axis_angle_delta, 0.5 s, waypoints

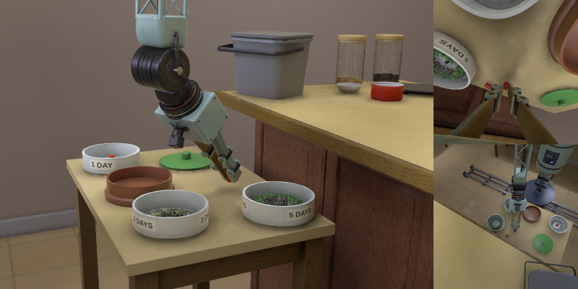R 855 24 51, 57 27 -77, -42 91 1, 14. Camera 348 -1030 437, 40 88 -27, 91 -41 1

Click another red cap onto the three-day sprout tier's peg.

position: -1.1 -0.4 1.7; rotation: -0.14 0.53 -0.84 23.1; gripper: 0.0
